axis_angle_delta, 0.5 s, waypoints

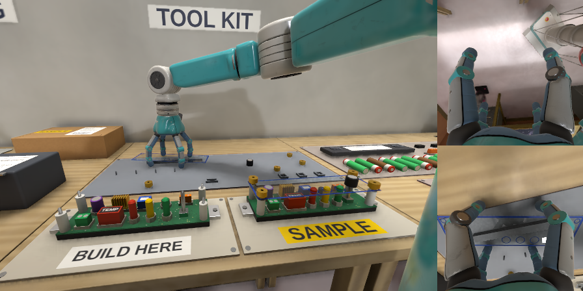R 591 -330 866, 1 0 -100, -99 12 -1, 105, tips 0 -59 124, 60 0 123, 0 59 123, -59 0 123. L 311 399 1148, 0 0 -100, 0 -100 0, 126, tips 0 73 123, 73 0 123, 0 -73 123, -73 0 123. Base. Head -46 17. Camera 142 -67 1058, 67 -69 -29, -72 -70 0

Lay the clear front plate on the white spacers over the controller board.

right position: 0.0 0.0 0.4; rotation: 0.91 -0.42 0.02 0.2; gripper: 10.0; thumb: 0.0 0.4 -0.1; index: -0.5 0.0 -0.1; middle: 0.0 -0.5 0.0; ring: 0.5 0.0 0.0
left position: 0.0 0.0 0.0
base: 0.0 0.0 0.0
